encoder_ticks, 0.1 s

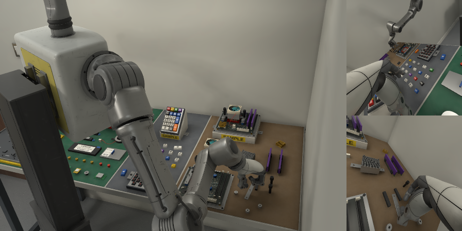R joints -10 39 -26 117 -5 -70 67, 455 -381 34, 2 1 -100, 89 -45 2, 7, tips 17 34 122, 19 67 124, 7 47 80, -11 44 71. L joints 27 72 -65 139 58 -42 -11, 377 192 133, 0 0 -100, -14 99 0, 104, tips 9 10 133, 25 -112 135, 7 -113 135, -11 -113 131. Torso joints 906. Base. Camera -307 -903 880, 54 67 -51, 75 -66 -7
1933,2495,1752,3379,1994,1254,2812,7,17,34,122,19,67,124,7,47,80,-11,44,71,2357,2865,1311,3633,2708,1573,1918,104,9,10,133,25,-112,135,7,-113,135,-11,-113,131,906,0,0,2048

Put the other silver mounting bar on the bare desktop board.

1980,2338,1785,3325,1852,1014,2979,6,17,34,122,18,66,123,7,47,80,-10,44,70,2357,2865,1311,3633,2708,1573,1918,104,9,10,133,25,-112,135,7,-113,135,-11,-113,131,906,0,0,2048
